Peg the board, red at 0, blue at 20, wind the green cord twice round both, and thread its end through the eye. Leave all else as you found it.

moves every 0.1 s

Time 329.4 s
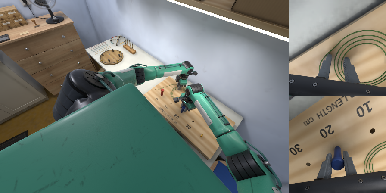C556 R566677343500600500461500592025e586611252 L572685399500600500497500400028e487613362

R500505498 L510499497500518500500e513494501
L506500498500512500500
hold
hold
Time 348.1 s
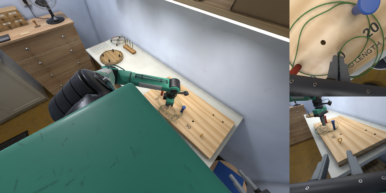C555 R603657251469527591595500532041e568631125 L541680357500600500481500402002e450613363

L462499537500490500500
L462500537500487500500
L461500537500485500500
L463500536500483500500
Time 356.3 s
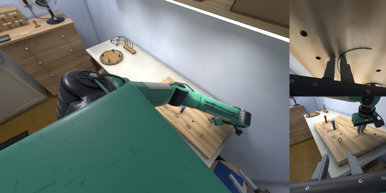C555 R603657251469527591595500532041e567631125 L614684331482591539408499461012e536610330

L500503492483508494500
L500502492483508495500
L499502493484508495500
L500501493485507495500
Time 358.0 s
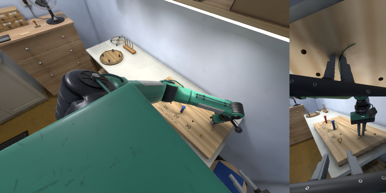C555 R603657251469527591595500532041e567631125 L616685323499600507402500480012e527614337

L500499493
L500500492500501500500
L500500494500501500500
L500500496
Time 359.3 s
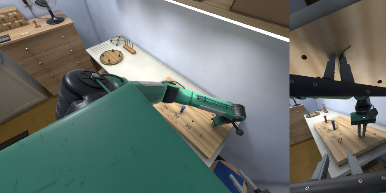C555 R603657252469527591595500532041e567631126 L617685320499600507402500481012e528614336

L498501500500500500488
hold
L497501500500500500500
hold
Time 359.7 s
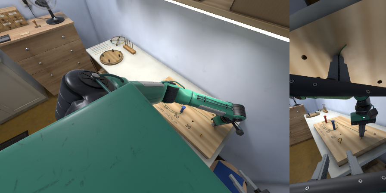C555 R603657252469527591595500532041e567631126 L617685319499600507402500481001e528614336

hold
hold
L494499502
L487494503
L478490505500499500500
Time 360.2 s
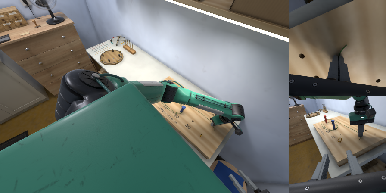C555 R603657252469527591595500532041e567631126 L614685320499600507402500481001e525615338

L471487506500497500500
L467489506500492500500
L469492504500487500500
L470496501500483500500
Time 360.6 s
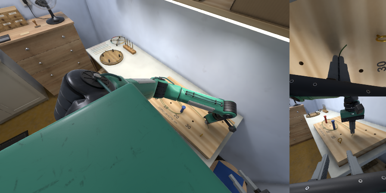C555 R603657251469527591595500532041e567631125 L603680322498600507404500471001e515617345

L468497498500481500500
L466499492501482501500
L466500486501485501500
L470501484501489501500e484508501
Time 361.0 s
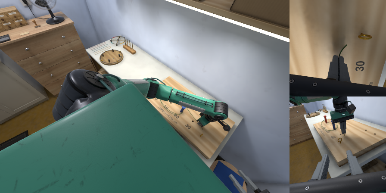C555 R603657251469527591595500532041e567631125 L590680319496600507414500448001e505622347

L475501484501492501500
L480501487501494501500
L485500490501495501500
L490500494
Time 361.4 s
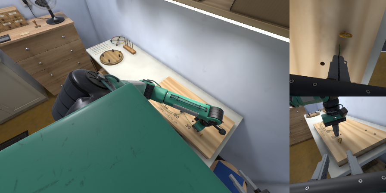C555 R603657251469527591595500532041e567631126 L581681313494599508420500440001e500625347

L494500497
hold
hold
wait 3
L500498500
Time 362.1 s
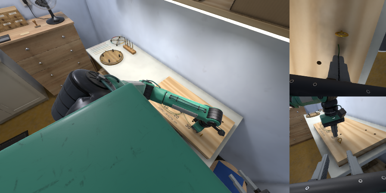C555 R603657251469527591595500532041e567631126 L580681313494599509420500440001e499625347

hold
hold
hold
R500504510499496499490
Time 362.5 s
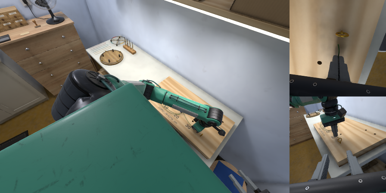C555 R603658252469528591595500532041e567631126 L580681313494599509420500440001e500625347

R502509521499492499500
R504514532498488499500
R505518537498485499500
R505518538497484498500
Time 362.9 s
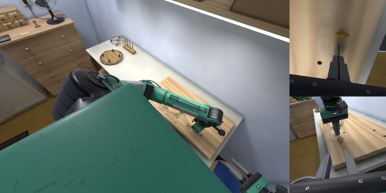C555 R605663263456529585589500547031e578636140 L580681313494599509420500440001e500625347

R504517535497485498500
R503514530498487498500
R503512526498489499500
R503509520498492499500
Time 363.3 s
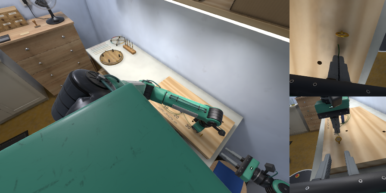C555 R607670277439533572577500564031e588639158 L580681312494599509420500440001e499625347

R502507515499494499500
R500503508499496499500
R499500503
hold
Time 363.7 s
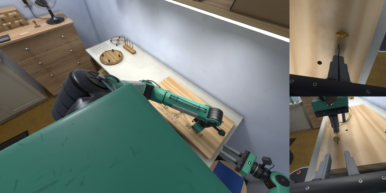C555 R607672280436534569574500568031e591639165 L580681312494599509420500440001e499625347

hold
hold
hold
L500501497
R498500500 L501503493
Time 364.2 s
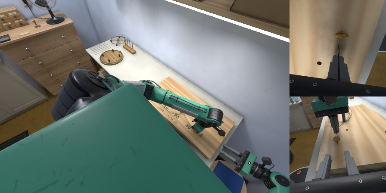C555 R607672280437534569574500568031e591639165 L580681312494599509420500440001e499625347

R494501505500499500500 L501504491
R490503510499498499500 L502503491
R485505516498496498500 L505501492
R482507520498495498500 L507498492
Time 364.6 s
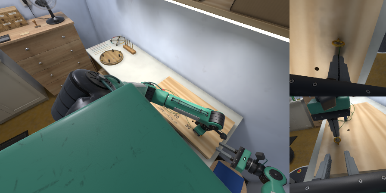C555 R604674284435536567572500570031e591639169 L582682309494599509420500440001e502626344

R480508522498494498500 L507496493
R480509521498494497500 L506496494
R480508520498496497500 L505497495
R481508518499498498500 L505497495
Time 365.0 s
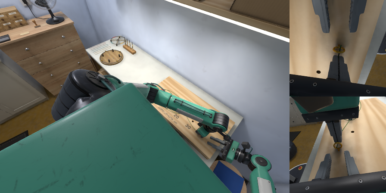C555 R595678294431540560566500575031e591641177 L585681306494599509420500440001e505626342

R483507515499499499500 L505498495
R485507513 L505498495
R489505510500500500500 L502499496
R492504507 L500499498
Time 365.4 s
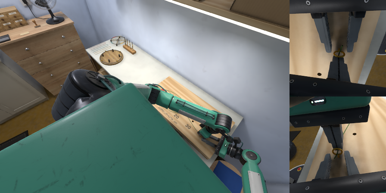C555 R590680299431541560565500576031e589642182 L587681304494599509420500440001e507626341

R495502503
hold
hold
hold
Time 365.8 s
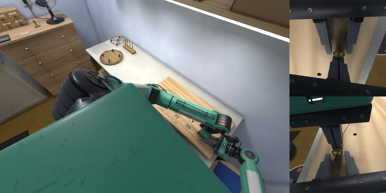C555 R589681299431541560565500576031e588642183 L587681304494599509420500440001e507626341

hold
hold
R499499499500500500469
hold
hold
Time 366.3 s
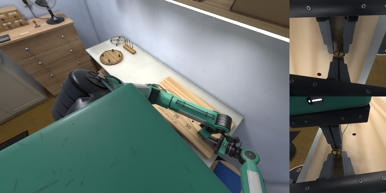C555 R589681299431541560566500575019e589642183 L587681304494599509420500440001e507626341

R498499499
hold
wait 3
R500499501
R502499502
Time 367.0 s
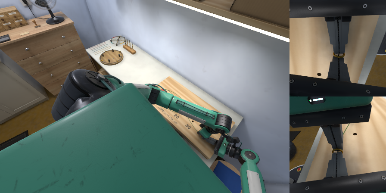C555 R589681299431541560565500576000e589642183 L587681304494599509420500440001e507626341

hold
hold
R500499499
hold
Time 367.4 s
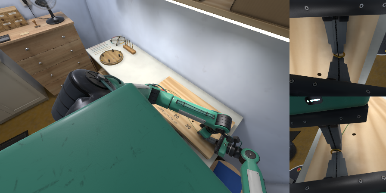C555 R590681300431540560565500576000e589642183 L587681304494599509420500440001e507626341

L499499499500500500525
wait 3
L499499500
hold
L499498500
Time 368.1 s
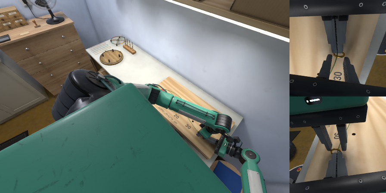C555 R590681300431541560565500576000e589642183 L587681304494599508420500440026e507626341

L498491501
R500499499 L496481503
R505499494500501500500 L494472506
R513499486500502499500 L491467509
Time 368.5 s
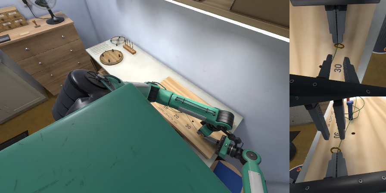C555 R592681298431541560566500575000e589642183 L586673306494599508420500440026e507624343

R520499477499503499500 L487465513
R525498470499504499500 L482467515499500499500e489484525
R528498463499506499500e508493469 L479471518498500499500e484478531
R529498459498508498500 L478473521497500498500e481473534
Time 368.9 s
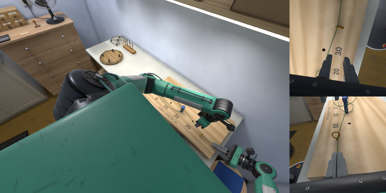C555 R601680287435542563570500571000e591640172 L579661311495600507420501440026e502618353

R529498457498508498500 L477475521497500498500e478473532
R527499456499507499500 L475476522497500499500e475478527
R521499455499508498500 L477476521497500499500
R511499456498510498500 L478476520498500499500
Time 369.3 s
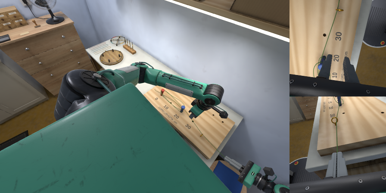C555 R613680267446546570579500561000e591636155 L569650321498600503420500440026e491609364

R491501464497512498500 L480479517498499499500
R474502476497513498500 L483482515498499499500
R463503488497512498500 L487487512
R460502496497511499500 L490490509499500499500
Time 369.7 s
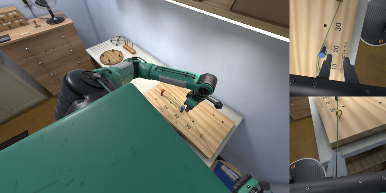C555 R603681258460551576589500546000e582634138 L563643327500600500421500439026e483605369

R460502501497511499500
R460502505497512499500 L498498502
R462502508498512499500
R464501511498511499500
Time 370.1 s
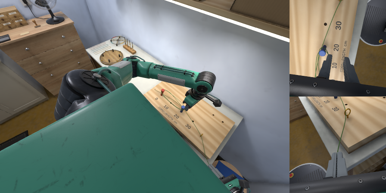C555 R589682260472554580595500533000e571634131 L562642328500600500421500439026e481604370

R466501514497510499500
R468500517497510499500
R472500517498510499500
R477500514498509499500
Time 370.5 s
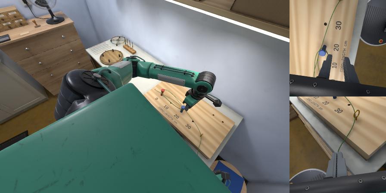C555 R576683267485557581598500518000e557640134 L563642328500600500421500439026e481604370

R483500510498506500500 L499499499
R488500507499504500500
R494500504
R498500501500501500500
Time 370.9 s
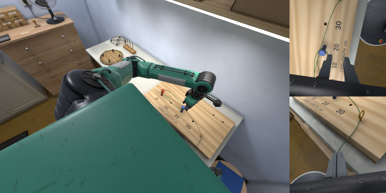C555 R571683270491559580599500512000e547643138 L563642328500600500421500439026e482604370

hold
hold
R499499499
hold
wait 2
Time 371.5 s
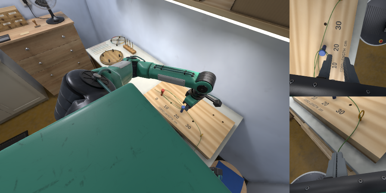C555 R571683270491559580599500511000e546643138 L563642328500600500421500439026e481604370

R500499499500500500530
hold
hold
R499500500
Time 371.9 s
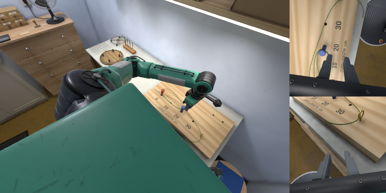C555 R571683270491559580599500511030e546643138 L563642328500600500421500439026e481604370

hold
R501495498
R503488494
R506480489
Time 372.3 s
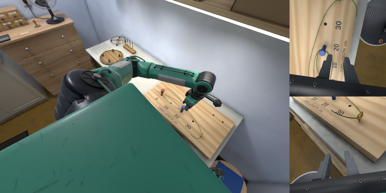C555 R572681269491559580599500511030e547643137 L563642328500600500421500439026e481604370

R509473486
R511469484
R512468484
R511470485
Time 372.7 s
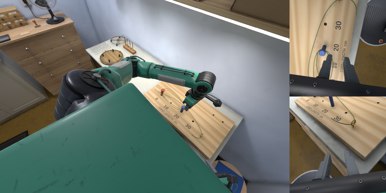C555 R577669263491559580599500511030e550639131 L563642328500600500421500439026e481604370

R509474487
R506479490
R505483492
R503489495
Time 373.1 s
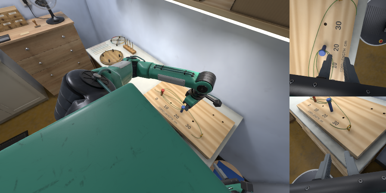C555 R580660259491559580599500511030e554636127 L563642328500600500421500439026e481604370

hold
hold
hold
hold
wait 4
